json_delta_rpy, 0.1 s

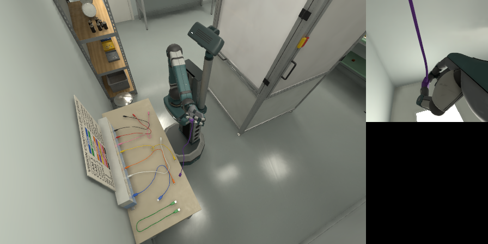R 285 460 677, 66 25 71, -37 93 1, 4, tips 18 32 107, 18 59 108, 7 44 63. Base. Camera 551 760 1283, -32 -44 -84, -81 58 1

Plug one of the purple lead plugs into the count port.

{"arm": {"position": {"x": -4.5, "y": -2.3, "z": -0.1}, "rotation": {"roll": 0.3, "pitch": 0.0, "yaw": 0.3}, "grip": 0.00}}
